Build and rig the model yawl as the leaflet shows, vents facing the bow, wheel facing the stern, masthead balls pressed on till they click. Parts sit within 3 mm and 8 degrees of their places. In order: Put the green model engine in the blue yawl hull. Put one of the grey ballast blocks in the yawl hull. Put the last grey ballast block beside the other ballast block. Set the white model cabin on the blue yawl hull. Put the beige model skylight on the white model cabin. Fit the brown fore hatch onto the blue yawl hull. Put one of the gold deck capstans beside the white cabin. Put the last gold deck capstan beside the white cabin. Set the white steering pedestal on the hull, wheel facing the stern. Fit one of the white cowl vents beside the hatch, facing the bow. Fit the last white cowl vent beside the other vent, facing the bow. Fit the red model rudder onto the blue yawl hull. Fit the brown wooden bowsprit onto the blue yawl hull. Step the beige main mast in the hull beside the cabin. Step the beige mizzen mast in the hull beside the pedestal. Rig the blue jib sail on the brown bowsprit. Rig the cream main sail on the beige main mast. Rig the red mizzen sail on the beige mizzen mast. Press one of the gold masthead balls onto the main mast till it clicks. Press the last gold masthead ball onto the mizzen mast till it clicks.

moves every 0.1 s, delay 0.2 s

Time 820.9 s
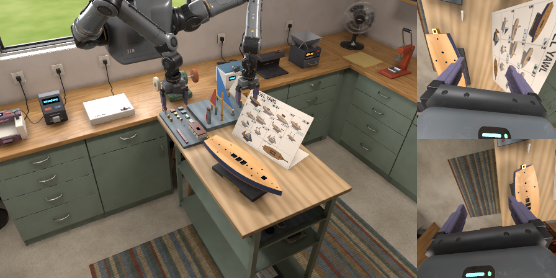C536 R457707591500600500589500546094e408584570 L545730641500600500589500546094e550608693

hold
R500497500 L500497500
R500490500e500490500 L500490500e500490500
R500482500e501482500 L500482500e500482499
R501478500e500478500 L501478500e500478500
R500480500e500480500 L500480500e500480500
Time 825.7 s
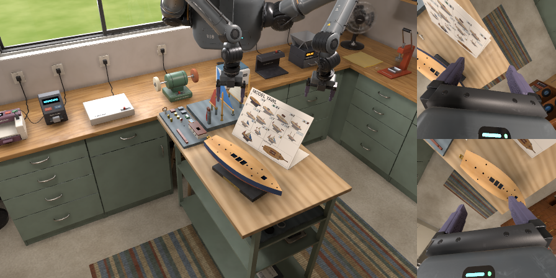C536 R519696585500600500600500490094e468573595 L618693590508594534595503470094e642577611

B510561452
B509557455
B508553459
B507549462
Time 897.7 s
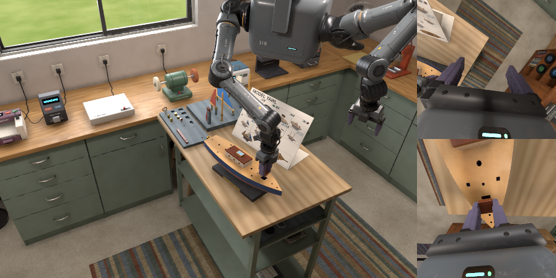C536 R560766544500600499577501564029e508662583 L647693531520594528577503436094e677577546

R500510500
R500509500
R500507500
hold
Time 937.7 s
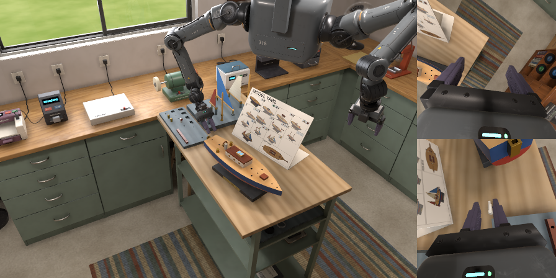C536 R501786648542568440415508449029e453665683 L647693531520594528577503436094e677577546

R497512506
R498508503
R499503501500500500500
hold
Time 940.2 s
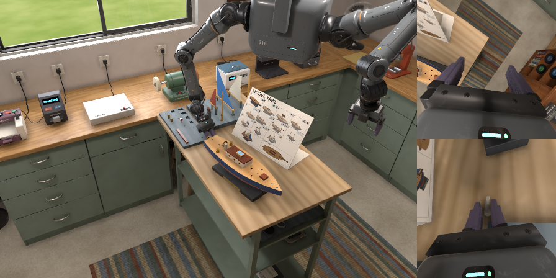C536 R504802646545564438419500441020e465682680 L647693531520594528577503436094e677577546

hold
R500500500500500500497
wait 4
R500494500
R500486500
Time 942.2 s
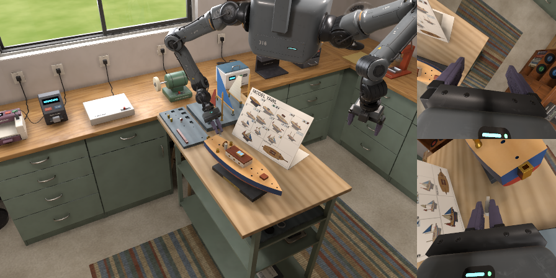C536 R512779639543564436410524463016e453665683 L647693531520594528577503436094e677577546

R513492487506512490500
R513492488507512490500
R513492488507512490500
R513492487506512491500
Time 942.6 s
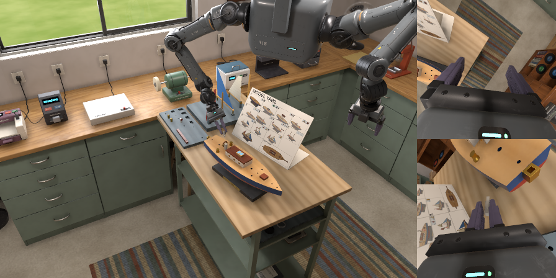C536 R517776634542564435410538480016e453665682 L647693531520594528577503436094e677577546

R514492487506511490500
R513492486507511490500
R512491486507512490500
R513491487506512490500
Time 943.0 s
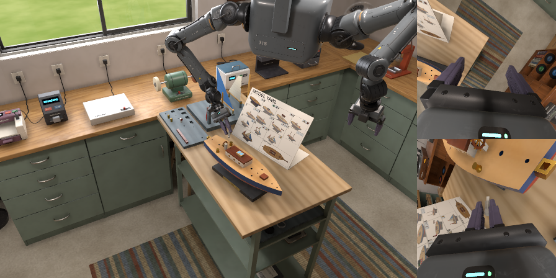C536 R524772627539564434416555503016e454667682 L647693531520594528577503436094e677577546

R513492486506512490500
R512492486507511491500
R512492486507511491500
R511492486506512490500
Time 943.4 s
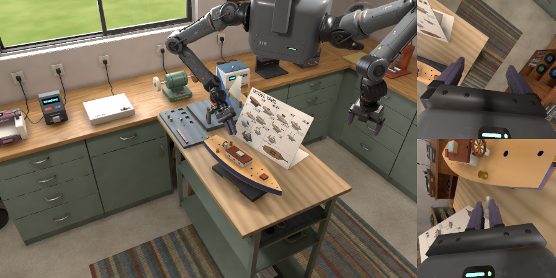C536 R529769622537565433426564521016e454668682 L647693531520594528577503436094e677577546

R512493486506512490500
R511493486507512490500
R511492485507512490500
R510493485507512490500e502506492
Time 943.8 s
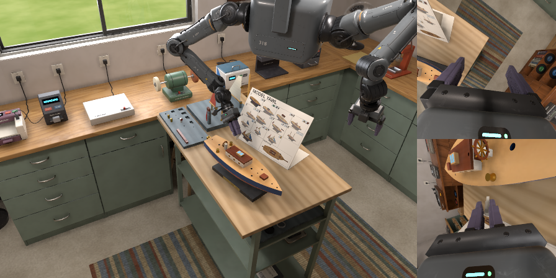C536 R534765615535566433445572542016e456671680 L647693531520594528577503436094e677577546

R510494486507511490500e503507491
R509494485506511491500e503507493
R509494485506512491500
R510494485506512490500
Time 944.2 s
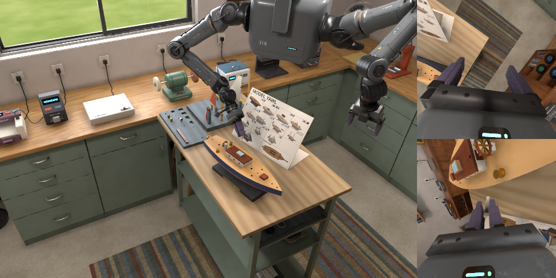C536 R539762609533568434463573557016e457674677 L647693531520594528577503436094e677577546

R509495485507512490500
R508496485507512490500
R508496485507511490500
R508496484506511490500
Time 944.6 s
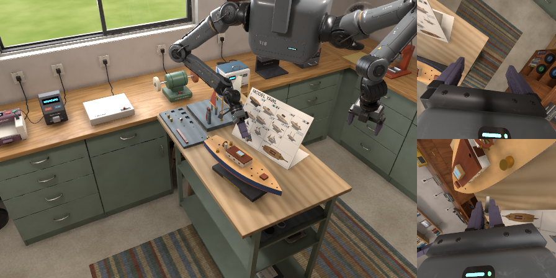C536 R543760602532569435485571568016e459677675 L647693531520594528577503436094e677577546

R507497484506512490500
R507498485507512490500
R507498484507512490500
R506498484507512490500
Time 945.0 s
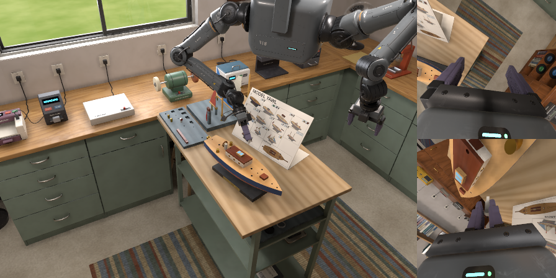C536 R546758595531571436512563576016e461680671 L647693531520594528577503436094e677577546

R506499484507511491500
R506500484506511491500
R506500484506512490500
R506500485507512490500
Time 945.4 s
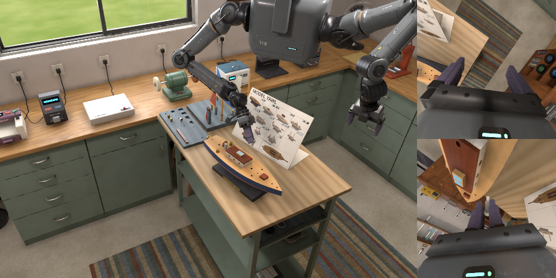C536 R549758588530573438533553578016e463684668 L647693531520594528577503436094e677577546

R505500484507511490500e505505488
R505501485506510491500e505504489
R503501491504507494500e504503494
hold
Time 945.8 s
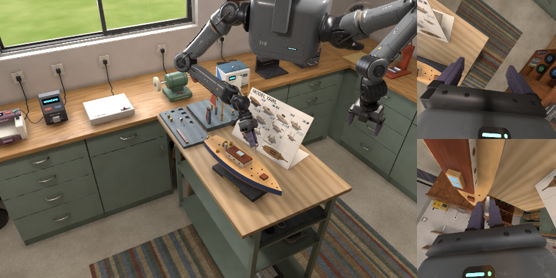C536 R552758580531574440556537574016e466687663 L647693531520594528577503436094e677577546

hold
hold
R502501493502505496500
R504502486505510492500
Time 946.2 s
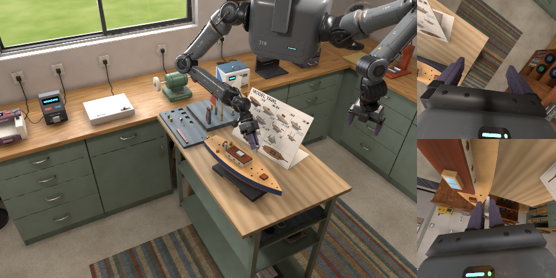C536 R553758578531575441562531572016e467688662 L647693531520594528577503436094e677577546

R506503483506510491500
R506505480506509492500
R507509471
R509511465501502499500
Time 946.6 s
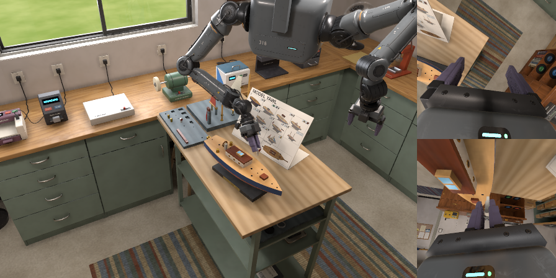C536 R554759573531575442572521566016e470690659 L647693531520594528577503436094e677577546

R508510472
R505508484
R502504493
hold
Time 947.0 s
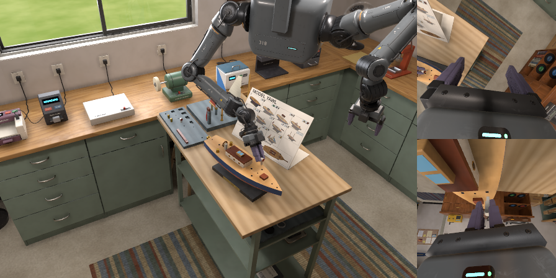C536 R557763560531576442577516562016e476694650 L647693531520594528577503436094e677577546

hold
hold
R500500500
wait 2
R500502500500499501500
R500504500501499502500
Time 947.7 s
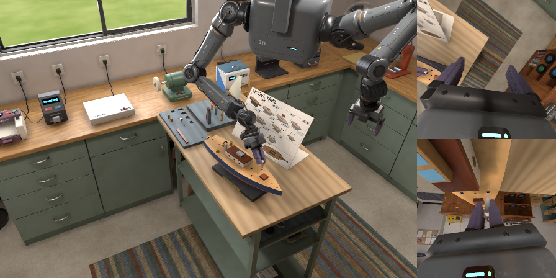C536 R558764558531576442576516562016e478695649 L647693531520594528577503436094e677577546

R500505500502499502500
R500505500501498502500
R499505500
R500505501
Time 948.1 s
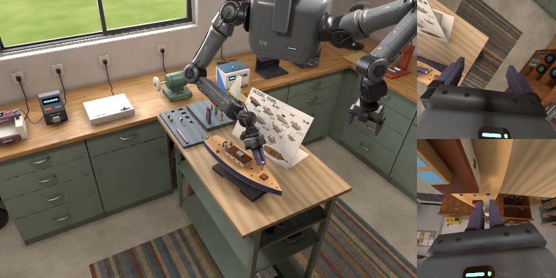C536 R558766558530577444575517564016e478695648 L647693531520594528577503436094e677577546

R500505501
R500504500
hold
R499502500501501500497
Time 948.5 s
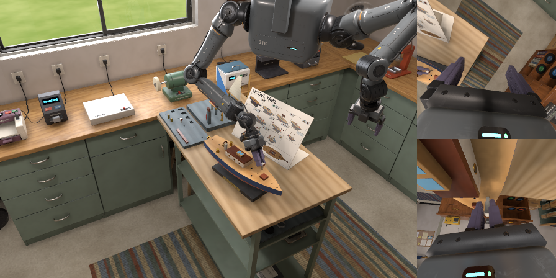C536 R558768558530577444574517565016e479696648 L647693531520594528577503436094e677577546

hold
hold
hold
R500500500500500500497
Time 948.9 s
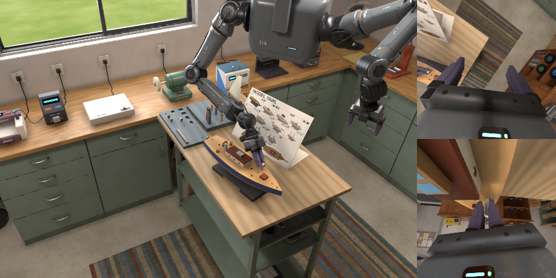C536 R558768558530578445575517564014e479696648 L647693531520594528577503436094e677577546

hold
hold
R500497500
R500494500
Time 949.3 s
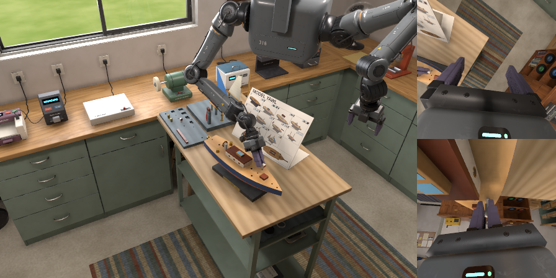C536 R558768558530578445575517564011e479696648 L647693531520594529577503436094e677577546

R500492500
R500493500
R500496499
Re497498496
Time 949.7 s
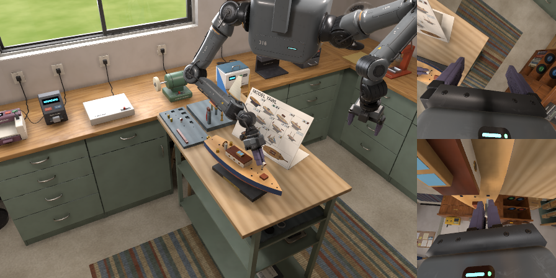C536 R558766559530578445575517564011e478695648 L647693531520594528577503436094e677577546

hold
hold
hold
hold
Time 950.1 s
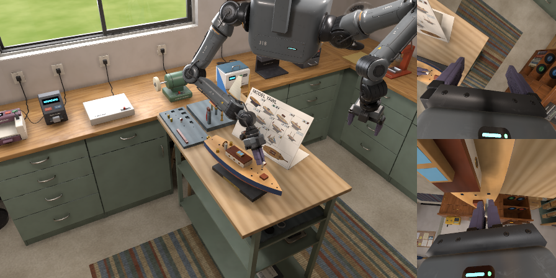C536 R558765558530578445575517564011e478695647 L647693531520594528577503436094e677577546

hold
R499502501501499501500
R499503502503499502500
R499504502503500502500
R499504502503500501500
R499505502
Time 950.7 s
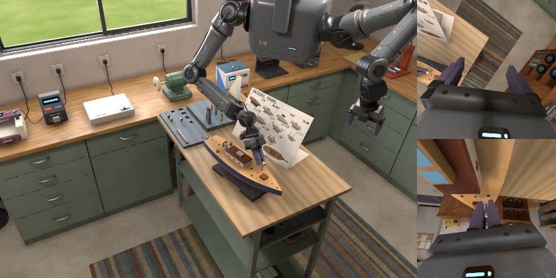C536 R557766559529580447574516565011e478695646 L647693531520594528577503436094e677577546

R500504500
R501504500
R500504500
hold
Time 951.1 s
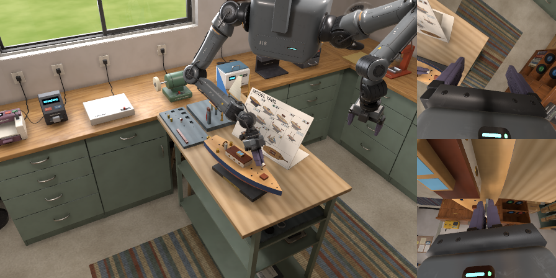C536 R557768559529581449574515566011e478695646 L647693531520594528577503436094e677577546

R499503501
R499503501501500501500
hold
hold
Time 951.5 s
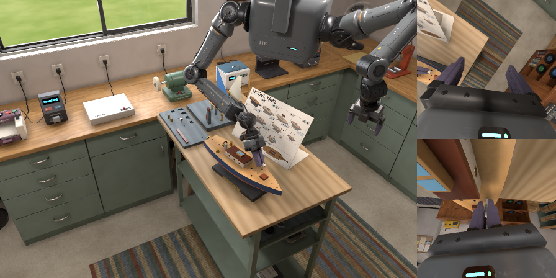C536 R557768559529581449574515566011e479695646 L647693531520594528577503436094e677577546

hold
hold
R500503500500500500497
hold
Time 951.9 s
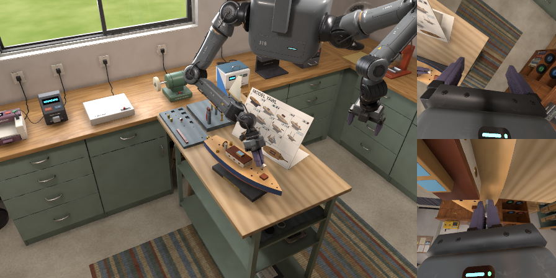C536 R557769559529581449574515566010e479695646 L647693531520594528577503436094e677577546

R501502499
R501502499500500500525
R501502499
hold
